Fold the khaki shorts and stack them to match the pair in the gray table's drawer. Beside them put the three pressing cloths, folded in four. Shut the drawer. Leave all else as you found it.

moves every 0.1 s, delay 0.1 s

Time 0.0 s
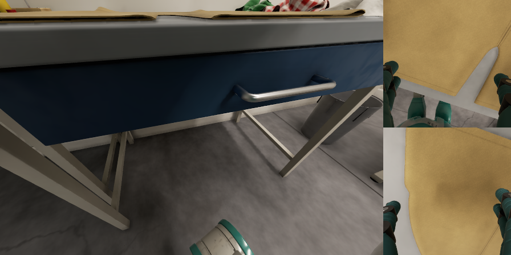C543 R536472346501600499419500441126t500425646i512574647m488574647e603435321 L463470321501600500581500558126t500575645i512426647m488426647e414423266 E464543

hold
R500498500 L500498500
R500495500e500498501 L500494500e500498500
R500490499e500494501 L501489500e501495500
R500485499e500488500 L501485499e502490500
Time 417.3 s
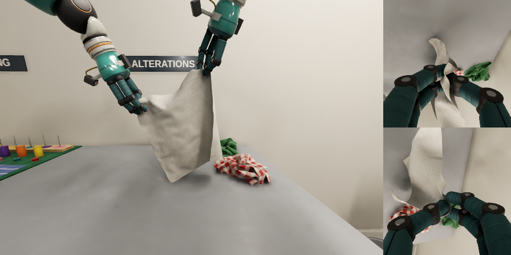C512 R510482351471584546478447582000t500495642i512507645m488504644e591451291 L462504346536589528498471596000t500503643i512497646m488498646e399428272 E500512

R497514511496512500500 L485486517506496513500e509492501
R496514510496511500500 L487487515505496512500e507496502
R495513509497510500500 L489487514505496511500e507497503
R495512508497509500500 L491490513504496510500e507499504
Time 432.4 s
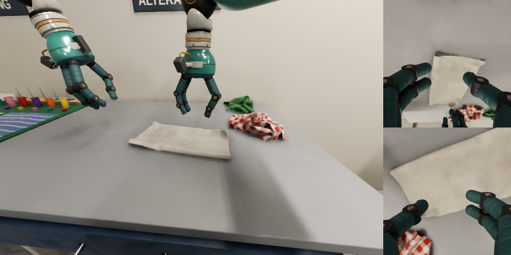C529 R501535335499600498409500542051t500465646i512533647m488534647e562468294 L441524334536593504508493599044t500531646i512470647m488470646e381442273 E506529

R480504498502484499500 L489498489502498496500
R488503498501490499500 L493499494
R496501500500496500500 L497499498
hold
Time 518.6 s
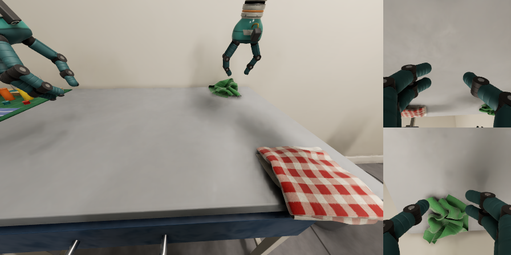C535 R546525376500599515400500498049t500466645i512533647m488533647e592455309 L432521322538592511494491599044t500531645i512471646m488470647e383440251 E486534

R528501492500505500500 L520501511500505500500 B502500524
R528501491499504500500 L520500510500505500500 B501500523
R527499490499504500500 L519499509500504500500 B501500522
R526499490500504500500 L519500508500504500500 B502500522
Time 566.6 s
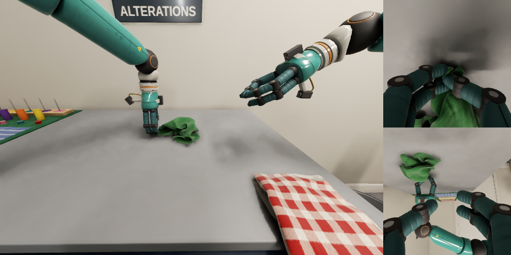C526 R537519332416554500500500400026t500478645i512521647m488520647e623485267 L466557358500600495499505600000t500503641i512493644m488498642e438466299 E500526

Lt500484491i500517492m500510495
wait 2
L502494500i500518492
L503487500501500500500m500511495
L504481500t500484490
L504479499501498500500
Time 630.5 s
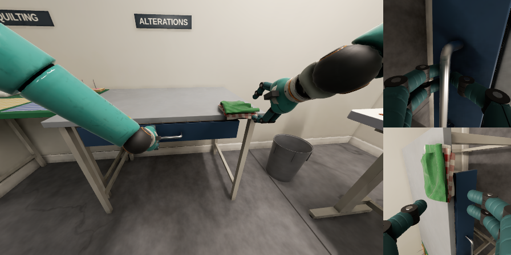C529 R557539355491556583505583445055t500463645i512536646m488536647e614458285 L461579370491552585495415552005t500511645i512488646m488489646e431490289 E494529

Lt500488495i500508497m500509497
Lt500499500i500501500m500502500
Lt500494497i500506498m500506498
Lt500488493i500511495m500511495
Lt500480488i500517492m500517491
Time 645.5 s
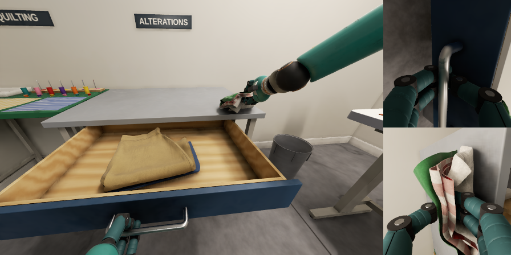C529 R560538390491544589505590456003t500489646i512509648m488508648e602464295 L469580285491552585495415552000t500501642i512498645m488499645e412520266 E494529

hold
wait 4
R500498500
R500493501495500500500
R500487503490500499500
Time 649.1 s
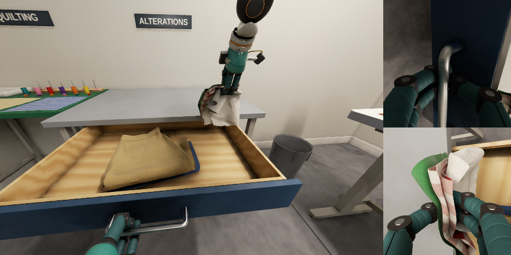C529 R530528369496588548509548413003t500489646i512509648m488509648e579436299 L469579285491552585495415552000t500501642i512498645m488499645e412520266 E494529

hold
hold
hold
hold
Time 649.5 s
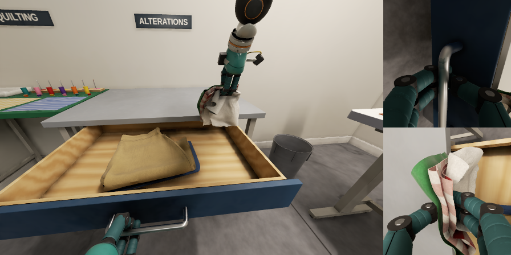C529 R530528369496588548509548413003t500489646i512509648m488509648e579436299 L469579285491552585495415552000t500501642i512498645m488499645e412520266 E494529

hold
hold
hold
hold
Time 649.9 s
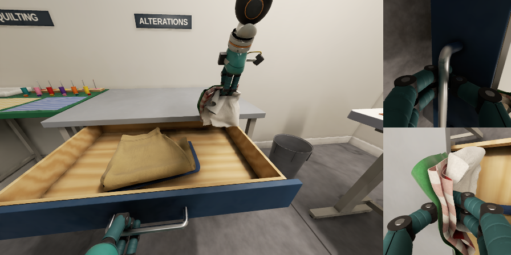C529 R530528369495588548509548413003t500489646i512509648m488509648e579436299 L469579285491552585495415552000t500501642i512498645m488499645e412520266 E494529

hold
hold
hold
R497507500501500500500
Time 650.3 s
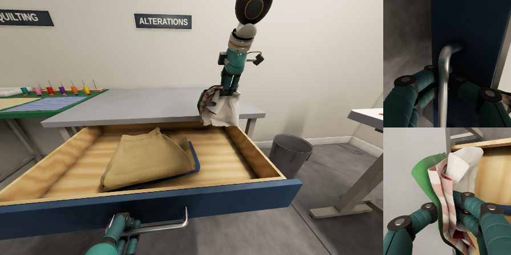C529 R530528369495588548509548413003t500489646i512509648m488509648e579436299 L469579285491552585495415552000t500501642i512498645m488499645e412520266 E494529

R494515500503500501500e501513504
R494518500504500501500e501516505
R495516501505500501500
R494516500505499500500
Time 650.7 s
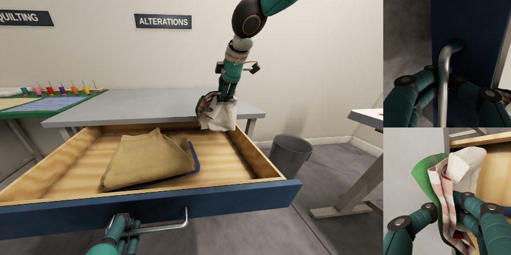C529 R528535369494585553508553416003t500489646i512509648m488509648e579441301 L469579285491552585495415552000t500501642i512498645m488499645e412520266 E494529

R494517500506500500500
R495517502508500501500
R497516503509500501500
R497516503510500501500
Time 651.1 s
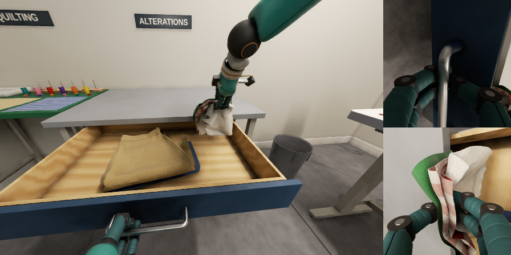C529 R526542370494578562508562422003t500489646i512509648m488509648e577448303 L469579285491552585495415552000t500501642i512498645m488499645e412520266 E494529

R496515504511500501500
R497515504511500501500
R498514504511500501500
R499509503
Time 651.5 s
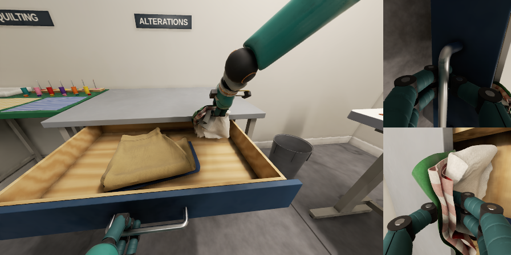C529 R524549372493568573507574433003t500489646i512509648m488509648e578459304 L469579285491552585495415552000t500501642i512498645m488499645e412520266 E494529

hold
hold
hold
hold
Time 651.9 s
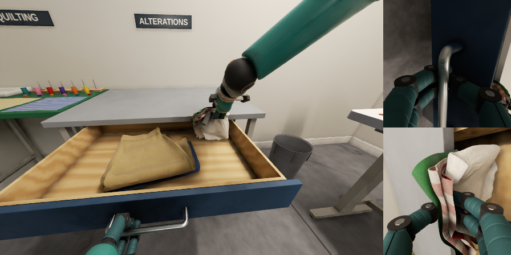C529 R524550373493566574507575434003t500489646i512509648m488509648e578460304 L469579285491552585495415552000t500501642i512498645m488499645e412520266 E494529

hold
hold
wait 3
R500505497502500500500
R499510494503500500500
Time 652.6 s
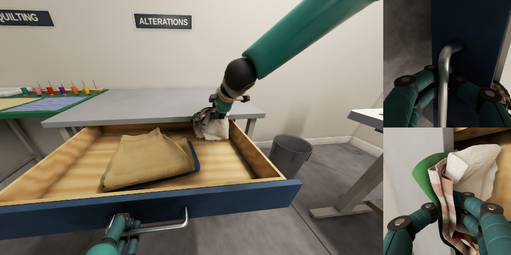C529 R524550373493566575507575434003t500489646i512509648m488509648e578461304 L469579285491552585495415552000t500501642i512498645m488499645e412520266 E494529

R498511491503501501500
R498507489502502501500
R499504486501503500500
R499503485501503500500
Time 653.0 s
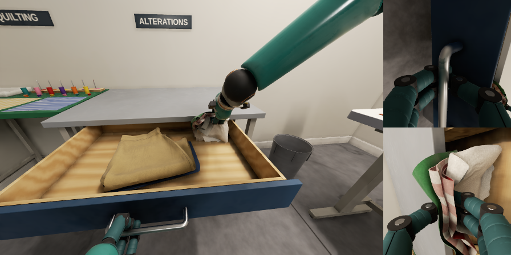C529 R524554368494563577505577437003t500489646i512509648m488509648e578465304 L469579285491552585495415552000t500501642i512498645m488499645e412520266 E494529

R498504485501503500500
R497504486501503500500
R496504486501503500500
R495505486501504500500
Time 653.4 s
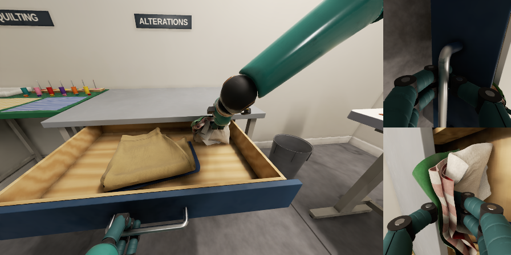C529 R523555362497562578502578438003t500489646i512509648m488509648e577467304 L469579285491552585495415552000t500501642i512498645m488499645e412520266 E494529

R495506486500505500500e488505502
R495506487500505500500
R494505487500505500500
R494507486500505500500
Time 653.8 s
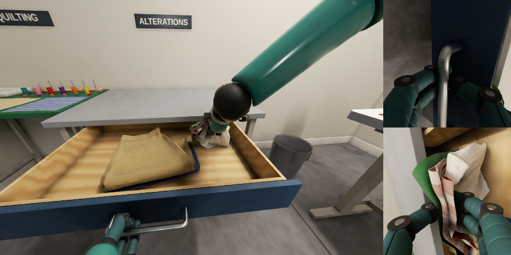C529 R521558356503562578498578438003t500489646i512509648m488509648e572470305 L469580285491552585495415552000t500501642i512498645m488499645e412520266 E494529

R494507488500504500500
R495507489500504500500
R495507489500505500500
R494507489500505500500
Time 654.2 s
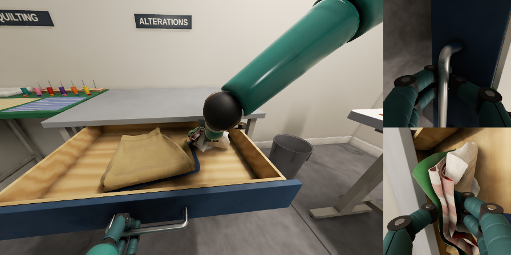C529 R518561351508562578493578438003t500489646i512509648m488509648e568474305 L469580285491552585495415552000t500501642i512498645m488499645e412520266 E494529

R494507490500504500500
R495507490500504500500
R497505494
R499501498
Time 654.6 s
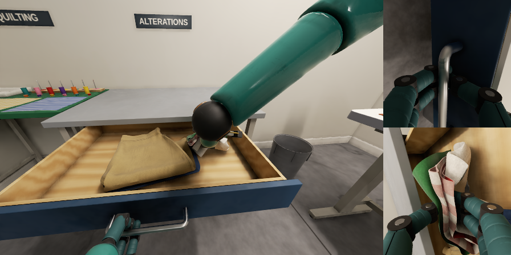C529 R516564346513562577489578439003t500489646i512509648m488509648e564478305 L469580285491552585495415552000t500501642i512498645m488499645e412520266 E494529

hold
hold
hold
hold
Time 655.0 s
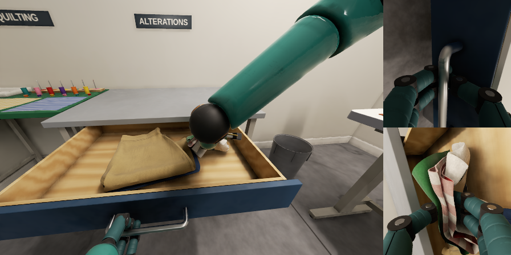C529 R516564346513562577489578439003t500489646i512509648m488509648e564478305 L469580285491552585495415552000t500501642i512498645m488499645e412520266 E494529

R501504498499500500500
R502508496
R503510495499499500500
R504509496499498500500
R506508496498498500500
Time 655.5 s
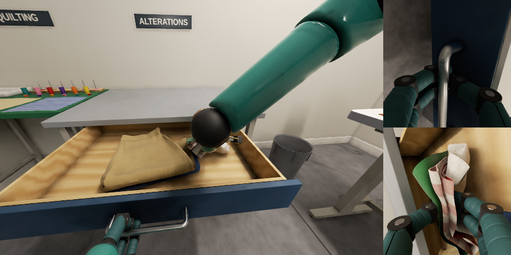C529 R517568345512563576490577437003t500489646i512509648m488509648e565480305 L469580285491552585495415552000t500501642i512498645m488499645e412520266 E494529

R508507497497497501500
R510507497497496501500
R512507498498496500500
R511506497498495500500
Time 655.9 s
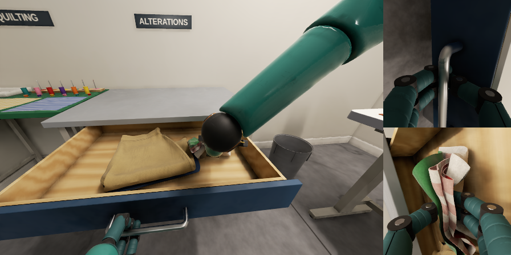C529 R521571344508566574493575434003t500489646i512509648m488509648e570480304 L469580285491552585495415552000t500501642i512498645m488499645e412520266 E494529

R511506497497495500500
R511506498497495500500
R511507498497494499500
R510507498497494498500
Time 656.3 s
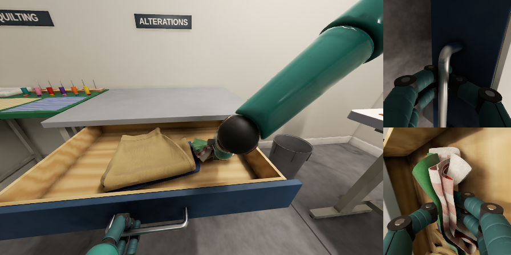C529 R526574343503569572498572431003t500489646i512509648m488509648e576479304 L469580285491552585495415552000t500501642i512498645m488499645e412520266 E494529

R509506498496494498500
R509506499496494499500
R510506499496494499500e507494499
R509507499496495499500e505495500
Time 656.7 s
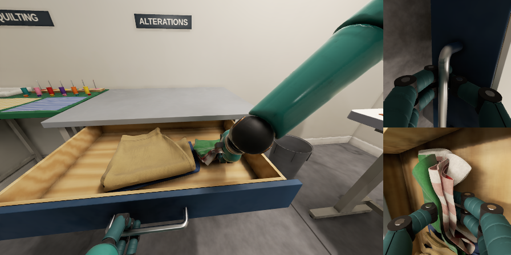C529 R530577342498573568506568427003t500489646i512509648m488509648e580477303 L469580285491552585495415552000t500501642i512498645m488499645e412520266 E494529

R508507499497495499500
R508508499497496499500
R508507499496497499500
hold
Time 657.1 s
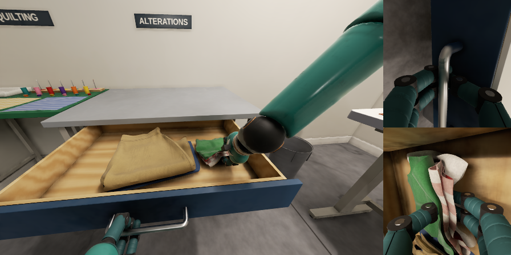C529 R533580341494577564512564424003t500489646i512509648m488509648e582475303 L469579285491552585495415552000t500501642i512498645m488499645e412519266 E494529

R501501500499499500500
hold
hold
hold
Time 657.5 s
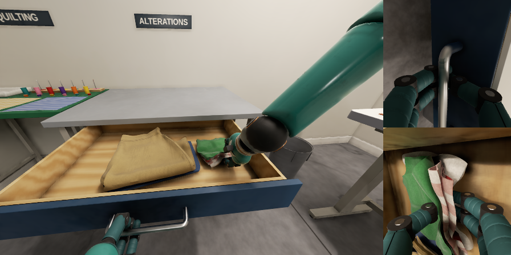C529 R534581341494578562514563423003t500489646i512509648m488509648e582475303 L469579285491552585495415552000t500501642i512498645m488499645e412520266 E494529

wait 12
R500500501t500515493i500488494m500487494
R499500502t500510495i500493496m500493496
Rt500500498i500502498m500502498
R499500501t500499499i500502499m500502499
Rt500492500i500507499m500508499
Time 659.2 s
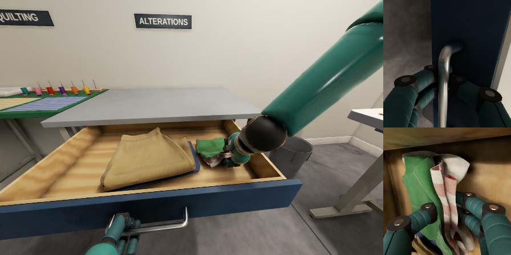C529 R533581342494578562514563423005t500488645i512511647m488511647e582475303 L469579285491552585495415552000t500501642i512498645m488499645e412520266 E494529

Rt500492500i500507499m500508499
Rt500494500i500506500m500506500
R500500500t500499500i500502500m500502500
hold
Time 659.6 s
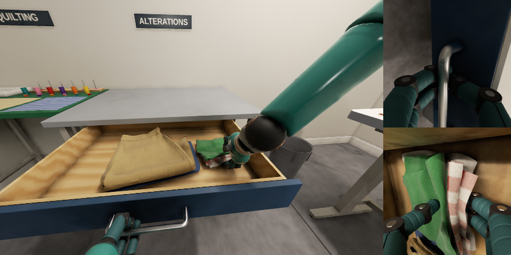C529 R533581342494578562514563423018t500482645i512517646m488517646e582475303 L469579285491552585495415552000t500501642i512498645m488499645e412520266 E494529

Rt500498500i500502500m500502500
hold
Rt500495500i500504500m500504500
R500499498m500504500
R500498497t500496500i500504500m500505500
R500498496t500496500i500504500m500505500
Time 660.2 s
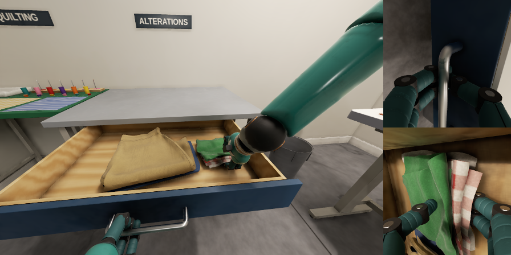C529 R533581341494578562514563423028t500477645i512522646m488522646e582475303 L469579285491552585495415552000t500501642i512498645m488499645e412520266 E494529

R501498495t500496500i500504500m500504500
R501498494t500496500i500505500m500504500
R501498493t500496500i500504500m500504500
R500498493t500495500i500505500m500505500
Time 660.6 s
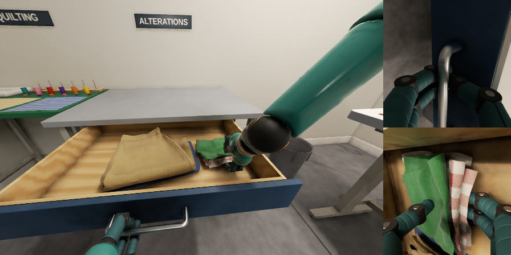C529 R534580339494578562514563423037t500472646i512527646m488527646e583475302 L469579285491552585495415552000t500501642i512498645m488499645e412520266 E494529

R500498493
R500497494t500495500i500505500m500505500
R500495495i500504500
R500490497t500495500i500506500m500506500
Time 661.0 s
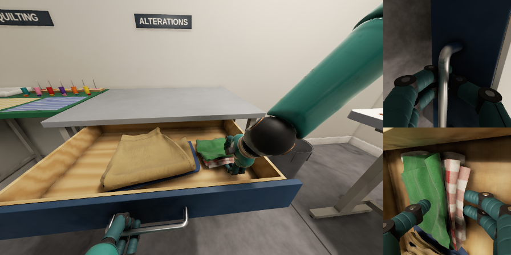C529 R534578336494578562514563423048t500467646i512532646m488532646e584474302 L469579285491552585495415552000t500501642i512498645m488499645e412520266 E494529

R500484497t500496500
R501478497499501501500m500503500
R502473497497503502500
R503471497495503502500
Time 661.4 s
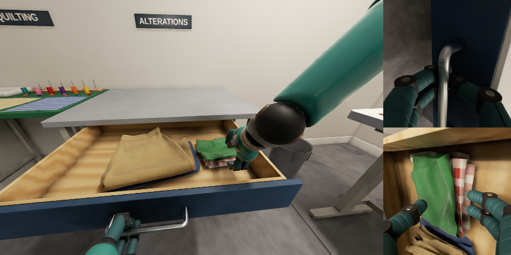C529 R534568335494580560510561421055t500463645i512536646m488536646e587467302 L469579285491552585495415552000t500501642i512498645m488499645e412520266 E494529

R503471496494502501500e506468496
R503471497494502500500
R503469499493501500500
R504471499491500499500
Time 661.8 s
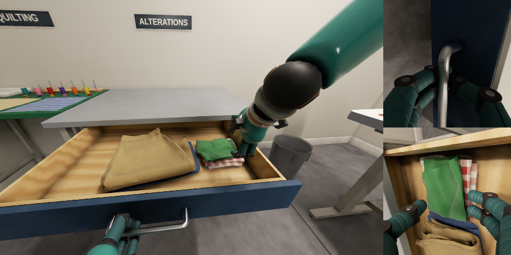C529 R536557334495584554508554416055t500463645i512536646m488536646e590453299 L469580285491552585495415552000t500501642i512498645m488499645e412520266 E494529

R504470500491500499500
R503469501491500499500e509471489
R504469501491500499500e511476488
R504470500491500499500
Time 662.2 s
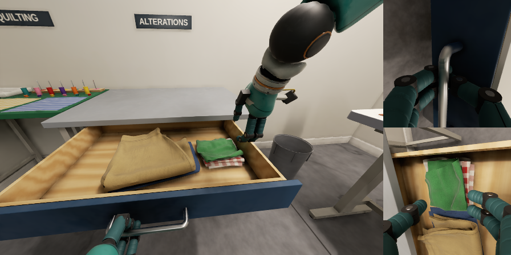C529 R537543334496591542509542410055t500463645i512536646m488536646e593440295 L469580285491552585495415552000t500501642i512498645m488499645e412520266 E494529

R503472500492500499500
R502482500495500499500
hold
hold
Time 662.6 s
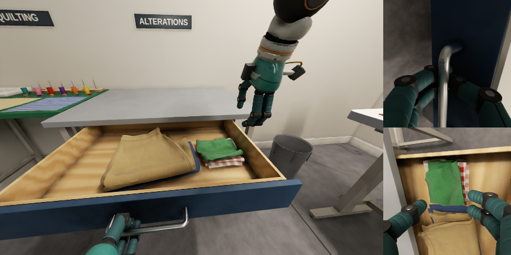C529 R538536334497594534510535407055t500463645i512536646m488536646e594433292 L469579285491552585495415552000t500501642i512498645m488499645e412520266 E494529

R500500500
hold
L500500499
L500500501
L500500503
L500500505t500481488
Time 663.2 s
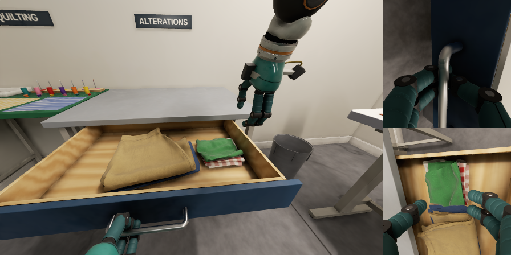C529 R538536334497594534510535407055t500463645i512536646m488536646e594434292 L469580285492552585495415552000t500501642i512498645m488499645e412519266 E494529

L500500506
L499500508t500481488
L499500509
L498499512t500483490i500514493m500514493
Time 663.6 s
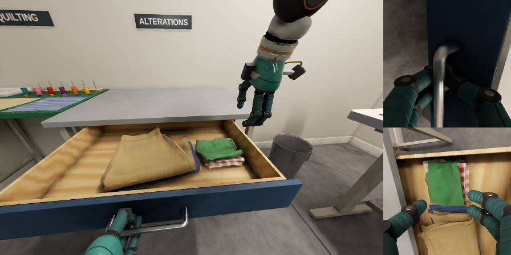C529 R538536334497594534510535407055t500463645i512536646m488536646e594434292 L469580287492553585495415553000t500500642i512498644m488499645e412518267 E494529

L498500518t500487492i500511494m500512494
L497500523t500491495i500508496m500509496
L497500525t500494497i500505498m500506498
L497500527t500499500i500501500m500502500
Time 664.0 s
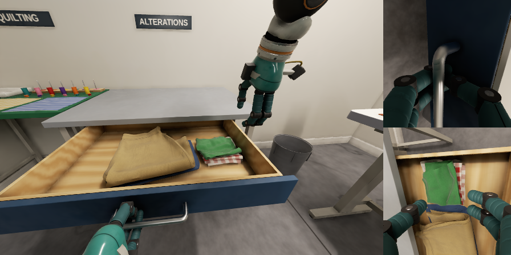C529 R538535334497594535510535407055t500463645i512536646m488536646e594434292 L469579292492553584495415553000t500501642i512498645m488498645e410516269 E494529

L497500529t500501501i500501500m500501500
L496500531
L496500533
L496501535
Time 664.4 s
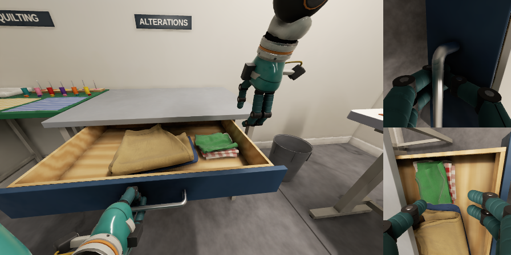C529 R538536334497594535510535407055t500463645i512536646m488536646e594434292 L467579303492553584495415553000t500500642i512496646m488496646e409512271 E494529

L496501537
L496500538e502486510
L496500540
L495500542
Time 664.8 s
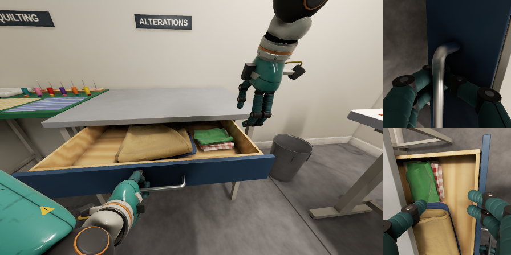C529 R538536334497594535510535407055t500463645i512536646m488536646e594434292 L466580314492553584495415553000t500500642i512495646m488496646e409507275 E494529

L495500542
L495500542
L495500542
L496500542
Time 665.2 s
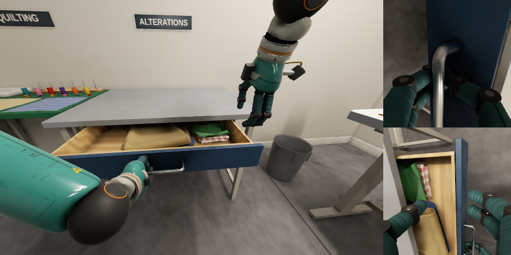C529 R538536334497594535510535407055t500463645i512536646m488536646e594434292 L465580329492553584495415553000t500500642i512495646m488496646e410503277 E494529

L496500542
L496500541e509493509
L496499540e510493508
L496499539e510495506
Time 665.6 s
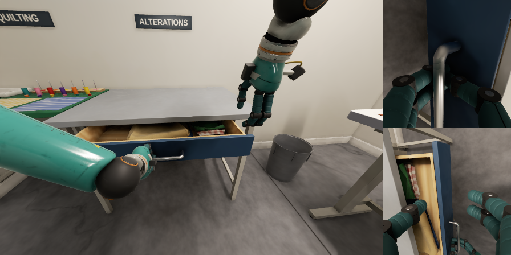C529 R538535334497594534510535407055t500463645i512536646m488536646e594433292 L463580344492553584495415553000t500500642i512495646m488496646e413500280 E494529

L496499537e511497506
L496499535
L496499533
L497499531
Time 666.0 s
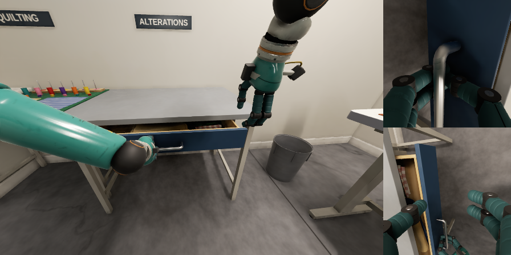C529 R538536334497594535510535407055t500463645i512536646m488536646e594434292 L462580356492553584495415553000t500500642i512495646m488496646e416500282 E494529

L497499529
L497499527
L497499524
L498499522
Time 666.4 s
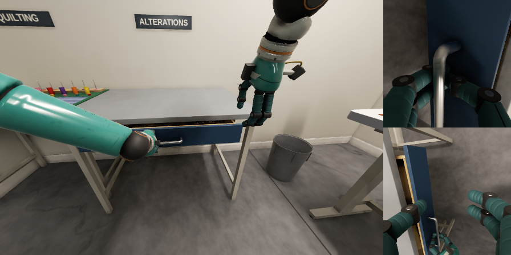C529 R538536334497594535510535407055t500463645i512536646m488536646e594434292 L461580366492553584495415553000t500500642i512495646m488496646e420500283 E494529

L498499520
L498499518
L498499516
L499499515
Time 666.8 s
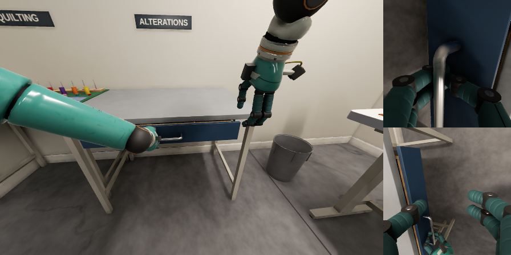C529 R538536334497594535510535407055t500463645i512536646m488536646e594434292 L460580372492553584494415553000t500500642i512495646m488496646e423500284 E494529

L499499513
L499499512
L499499511
L499499510
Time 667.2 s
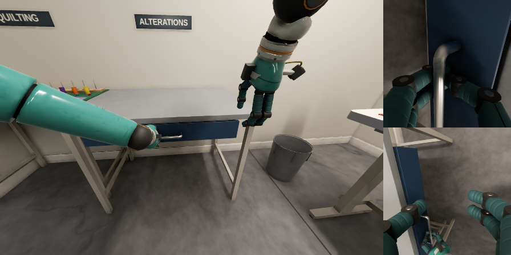C529 R538536334497594535510535407055t500463645i512536646m488536646e594434292 L460580374492553584494415553000t500500642i512495646m488496646e425501284 E494529

hold
hold
hold
L499499508504500501500
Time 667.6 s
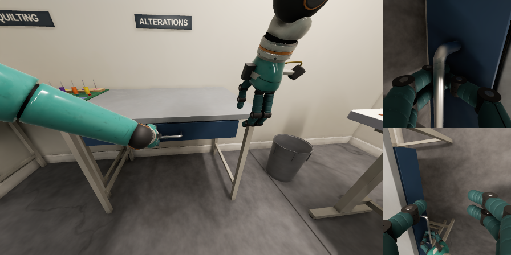C529 R538536334497594535510535407055t500463645i512536646m488536646e594434292 L460580375492553584494415553000t500500642i512495646m488496646e425501284 E494529

L499499510506500501500
L499499510507500501500
L500499509507500501500t500501501
L500499509507500501500t500500501i500504499m500504499
